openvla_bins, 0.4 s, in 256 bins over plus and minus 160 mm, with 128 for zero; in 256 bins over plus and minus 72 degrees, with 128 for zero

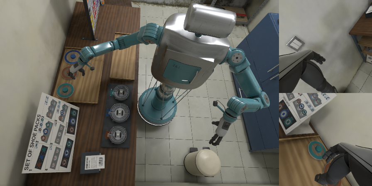R -440 -123 1195, -10 43 90, -93 29 -24, 50, tips 15 15 125, 24 79 126, 6 80 125. L 415 225 942, -9 42 90, 27 -86 43, 96, tips 15 12 123, 21 -106 124, 4 -106 125. Base. Camera 1176, 9 -42 -90

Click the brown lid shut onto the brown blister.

66 91 161 125 141 155 133 128 128 128 128 128 128 128 128 128 128 128 128 128 128 128 255 128 128 128 128 128 128 128 128 128 128 128 128
